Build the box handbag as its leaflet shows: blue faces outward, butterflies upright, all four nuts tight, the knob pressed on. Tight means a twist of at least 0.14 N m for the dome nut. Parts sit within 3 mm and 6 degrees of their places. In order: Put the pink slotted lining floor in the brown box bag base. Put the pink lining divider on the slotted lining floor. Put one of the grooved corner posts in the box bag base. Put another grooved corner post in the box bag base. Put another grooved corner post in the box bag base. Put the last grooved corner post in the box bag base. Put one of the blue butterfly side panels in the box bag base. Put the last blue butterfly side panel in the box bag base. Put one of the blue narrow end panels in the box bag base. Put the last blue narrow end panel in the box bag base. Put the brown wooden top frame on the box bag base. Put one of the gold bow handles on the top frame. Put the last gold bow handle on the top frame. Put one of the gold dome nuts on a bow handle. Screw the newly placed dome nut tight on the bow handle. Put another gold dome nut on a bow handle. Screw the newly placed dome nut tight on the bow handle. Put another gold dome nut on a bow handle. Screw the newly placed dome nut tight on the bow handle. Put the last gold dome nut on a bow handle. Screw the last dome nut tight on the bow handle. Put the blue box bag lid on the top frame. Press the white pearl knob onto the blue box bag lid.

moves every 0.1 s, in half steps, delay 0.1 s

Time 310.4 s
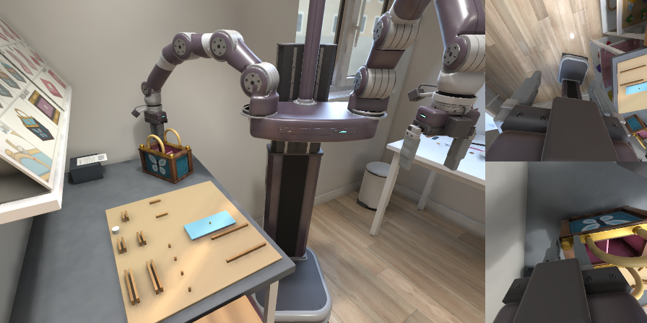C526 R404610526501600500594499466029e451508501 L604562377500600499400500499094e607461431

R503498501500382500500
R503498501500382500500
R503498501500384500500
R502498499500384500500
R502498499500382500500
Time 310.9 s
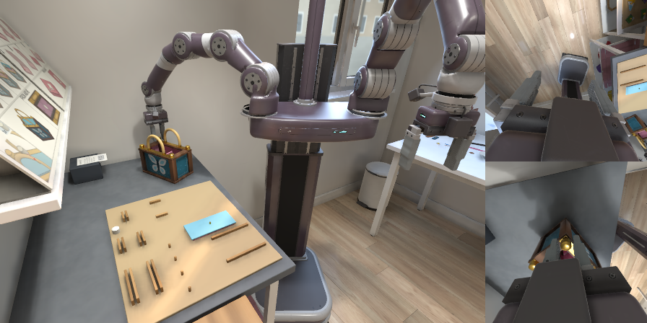C526 R404610526500600500573500568029e451507501 L604562377500600499400500499094e607461431

R502498499500382500500
R500496500500382500500
R500496500500382500500
R502498499500382500500
R504500499500384500500
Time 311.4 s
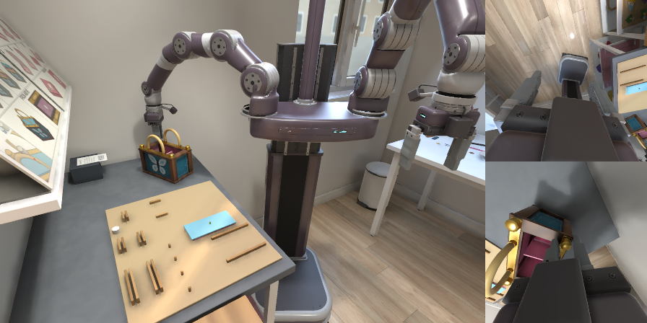C526 R403610526500600500473500596029e451507501 L604562377500600499400500499094e607461431

R503498501500384500500
R502498499500382500500
R502498499500382500500
R502498499500390500500
R502498499500430500500
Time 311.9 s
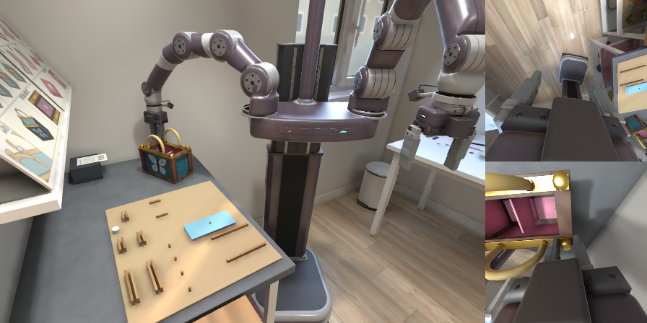C526 R404610526500600499402500521029e451508501 L604562377500600499400500499094e607461431

R502498499500474500500
hold
hold
R503498501500550500489
R503498501500598500500e504506499 Le502500499
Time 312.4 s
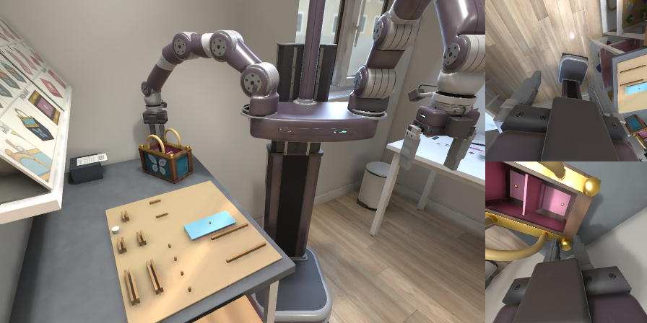C526 R403610526500600499400500504029e451508501 L604562377500600499400500499094e607461431

R503498501500616500500
R503498501500618500500
R503498501500618500497
R503498501500618500500
R503498501500618500500
